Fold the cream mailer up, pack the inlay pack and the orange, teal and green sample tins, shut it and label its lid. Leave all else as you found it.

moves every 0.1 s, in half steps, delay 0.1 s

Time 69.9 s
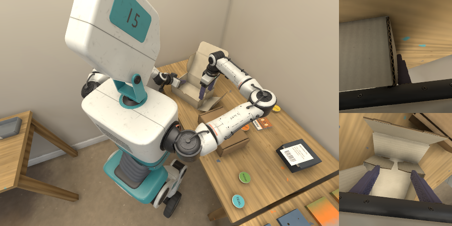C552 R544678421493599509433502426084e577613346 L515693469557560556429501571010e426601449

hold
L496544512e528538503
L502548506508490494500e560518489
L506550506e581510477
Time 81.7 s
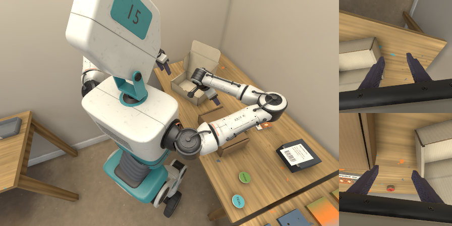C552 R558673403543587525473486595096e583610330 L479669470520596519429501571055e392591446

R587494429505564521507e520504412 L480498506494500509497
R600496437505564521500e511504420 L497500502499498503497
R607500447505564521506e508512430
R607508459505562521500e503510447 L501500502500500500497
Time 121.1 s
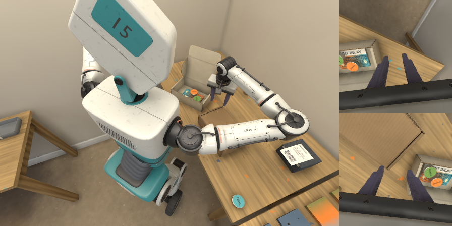C552 R557666393510598514417500556062e587610319 L480665450510598515417500556037e399583444

E641500
E640500
E626500
E601500
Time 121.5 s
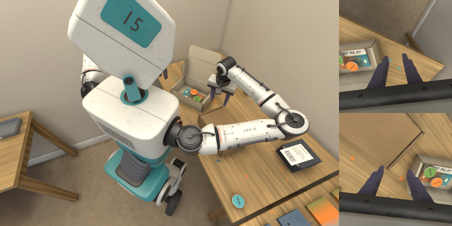C552 R557666393510598514417500556062e587610319 L480665450510598515417500556037e399583444

E566500
hold
hold
hold
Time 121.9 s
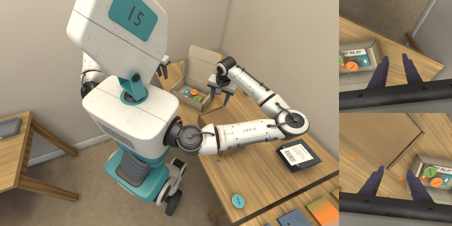C552 R557666393510598514417500556062e587610319 L480665450510598515417500556037e399583444

hold
hold
hold
R501500493500496500500
R503504458501482501500
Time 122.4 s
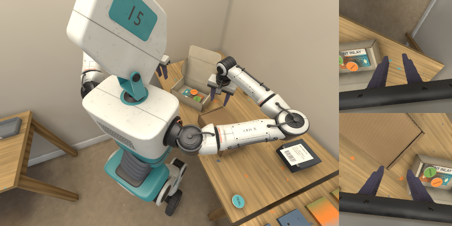C552 R558666393510598514416500555062e587610318 L480665450510598515417500556037e399583444

R504508419504464501504
R508512392507452501500
R508514381506448503507
R506514377504446504500
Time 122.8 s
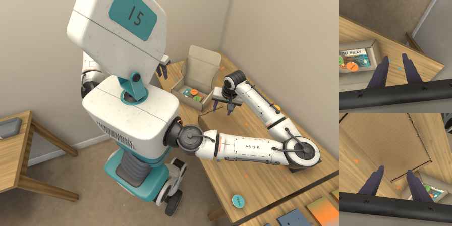C552 R559668374504598520404498529067e586614297 L480665450510598514418500557037e399583444

R508514376506444503503
R509514374504442501500e397544351
R509512374504442501503e386548379
R509514374504444501500e378548399
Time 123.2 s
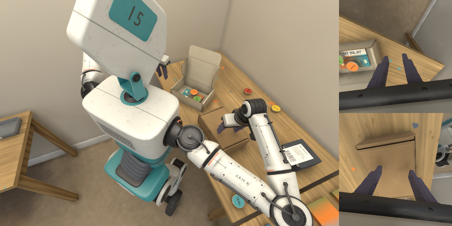C552 R561671343491597525402496481075e561627255 L480665450510598514417500557037e399584444

R508514373504444504500e381544421
R509514371504442504500e389520441
R509516371504442501500e395476452
R511514370504442501500e408450462
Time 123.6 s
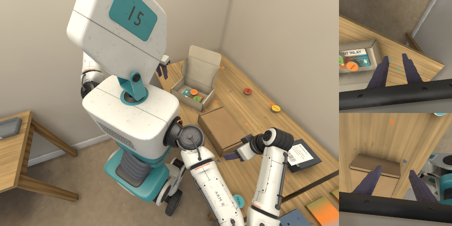C552 R562674319480595524416496445075e541632242 L480665450510598514417500556037e399584444

R511512370504442501503e426440475
R511514370504442501500e442438485
R511512373504444501500e460436495
R509512391503452503500e475446497
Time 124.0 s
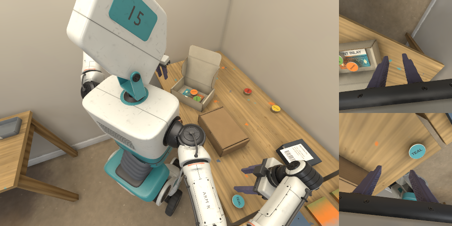C552 R564677287469594517452500412078e521617236 L480665450510598515417500556037e399583444

R508510418501464501500e492456503
R505504455500480500500e497472503
R501502484
hold
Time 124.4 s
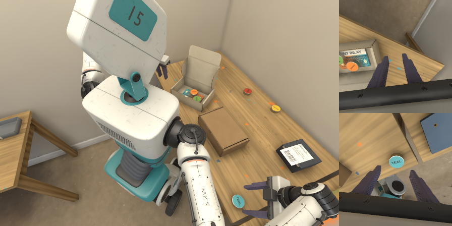C552 R565678276466593512468501405078e519611236 L480665450510598514417500556037e399584444

hold
R499530501
R496558501
R493560501
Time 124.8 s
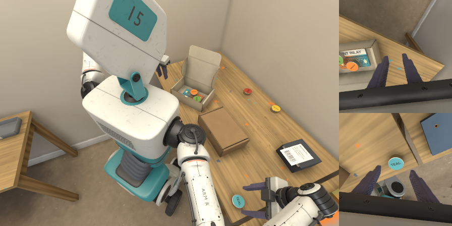C552 R564685276466593512468500405078e519613236 L480665450510598515417500556037e399584444

R490552504
R489546506
R489540503
R493524501
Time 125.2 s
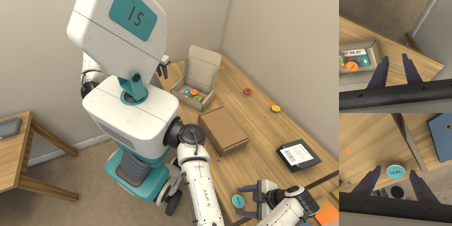C552 R562696277466593512468500405078e519616236 L480665450510598515417500556037e399584444

hold
hold
R500500500500498500497
hold
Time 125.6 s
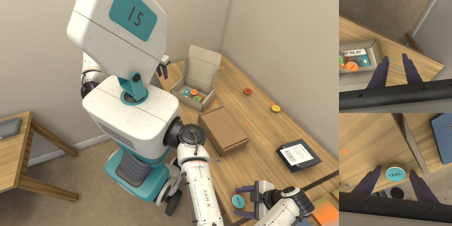C552 R561696277466593512469500405078e519616236 L480665450510598515417500556037e399584444

R500500500500500500500
hold
R500500500500500500497
hold
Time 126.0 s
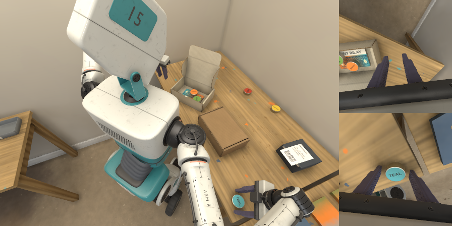C552 R561696277466593512469500405072e519616236 L480665450510598515417500556037e399584444

R500500500500500500497
hold
R500500500500500500497
hold
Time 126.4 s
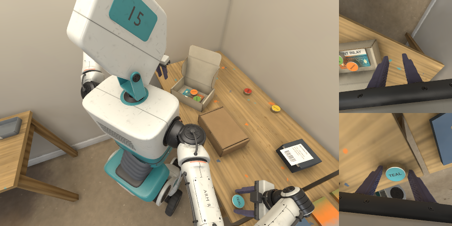C552 R561696277466593512469500405066e519616236 L480665450510598515417500556037e399584444

R500500500500500500497
hold
R500500500500500500497
hold
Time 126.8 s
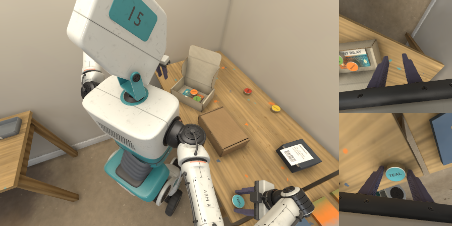C552 R561696277466593512469500405060e519616236 L480665450510598515417500556037e399584443

R500500500500500500497
hold
R500500500500500500497
hold
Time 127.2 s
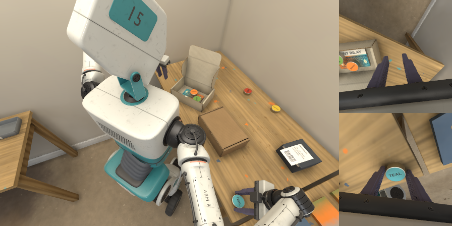C552 R561697277466593512469500405054e519616236 L480665450510598515417500556037e399584444

R500500500500500500497
hold
R500500500500500500497
hold
R500500500500500500497
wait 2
R500462514500504500500 L524470490491502489497
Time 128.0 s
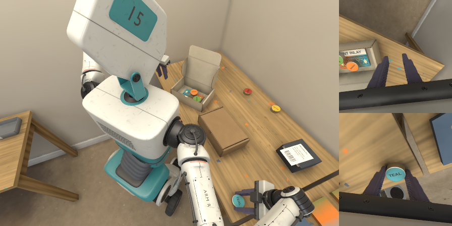C552 R561697277466593512469500405051e519616236 L480665450510598515417500556037e399584444

R499428535500510500500e499484501 L549438481483504475500
R492428571500518500500e507488501 L568420480477506466500
R491444603500528500500e523492503 L581412481473506462500
R491454617500532500500e542494508 L588414488472506461500
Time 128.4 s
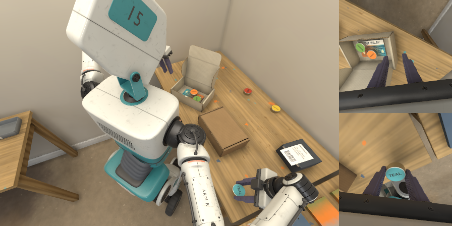C552 R560682291469594516456500410051e521613236 L494648446533594498423528557034e397585444

R489456622500534500500 L593418497473506459497
R489454625501534501500 L596422505477506466500
R489456622501534501500 L598428512483504475497
R488460623501534501500 L600432515487504479500
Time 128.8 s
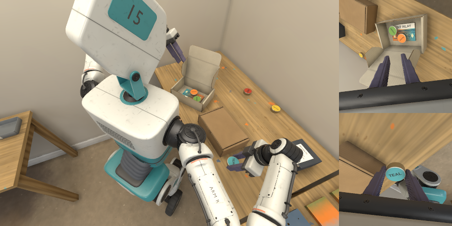C552 R558673315473594522437500422051e531611239 L512633446553583481435554553028e401589447

R484462625503534500500 L599434516489502480497
R481468625503534500500 L598436521489502480500
R479472626503536500500e611512570 L595444524489502480497e588508485
R475478627503538500500e618528591 L579476531487502479500e571522491
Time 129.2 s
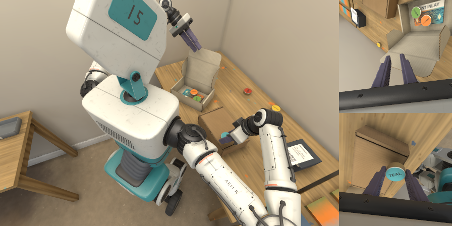C552 R554665345481594528417500444051e558610252 L537617450564571471446569548022e426591445

R472482625503538500500 L557506536489500480497
R468488620503538503500 L528512528493498487500
R467494616503538503500 L509506511499498496497
R465496615503538500500e570554679
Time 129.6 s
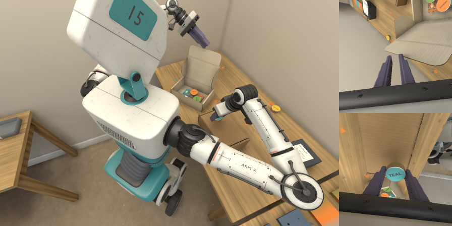C552 R548662372489594533405500470051e582621283 L544618455570563466453576544016e432596445

R461500619503540500500e543534684 L499500501500500500497
R455506619501540501500e518516678
R448514615501542501500 L500500500500500500497
R445522609503544500500 L499500499
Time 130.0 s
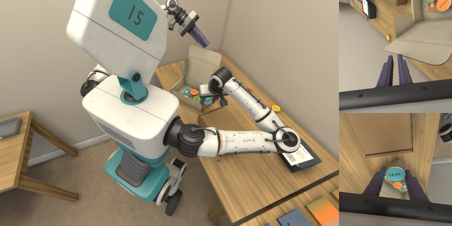C552 R538664398500594535400500500051e587627324 L544618455570563466453576544009e432596445

R441530605503546500500 L499500499500500500497
R437536601501548501500
R434542595501548501500 L500500500500500500497
R434546592501548501500e426488612
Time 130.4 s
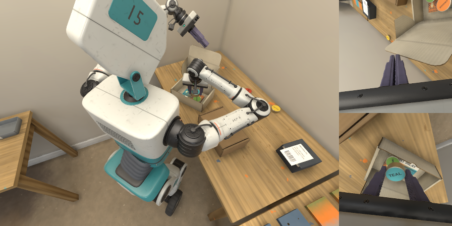C552 R525671421513593533407500536051e574630356 L544618455570563467453576544000e432596445

R435548591501546501500e418484599
R452556568503534500500 L500498500
R472572537501518501500
R490570516501508501500
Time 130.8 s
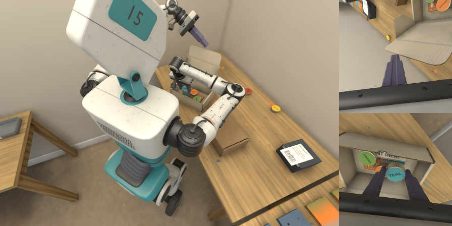C552 R514684435522593529419501559051e560631372 L544618455570563467453576544000e432596445

R497558503501502501511
R500534497
R501512499
hold
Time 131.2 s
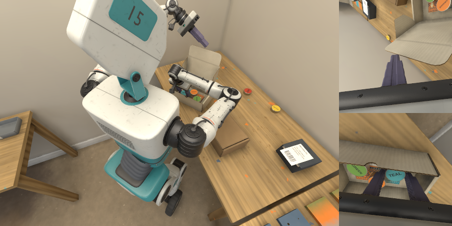C552 R514692436522593529420500559054e559635372 L544618455570563467453576544000e432596445

hold
hold
R500460500
R504416496499500501493e503456506
R520398480499500507500e524448487
